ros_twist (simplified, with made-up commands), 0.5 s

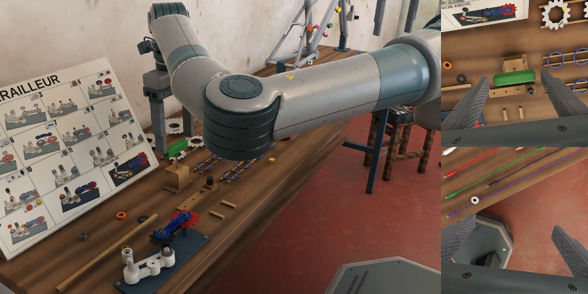R 326 -500 1009, 0 0 -100, -56 -83 0, 128. L 555 432 905, 0 0 -100, 0 -100 0, 85. Base. Camera 3 1075 1323, 49 -74 -46, -83 -56 0

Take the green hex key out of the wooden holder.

right_twist: {linear: {x: 0.000, y: 0.000, z: 0.000}, angular: {x: 0.00, y: 0.00, z: 0.00}}
right_gripper: {position: 0.128}
left_twist: {linear: {x: 0.001, y: 0.001, z: -0.022}, angular: {x: 0.00, y: 0.00, z: 0.00}}
left_gripper: {position: 0.085}
cmd_vel: {linear: {x: 0.000, y: 0.000}, angular: {z: 0.000}}
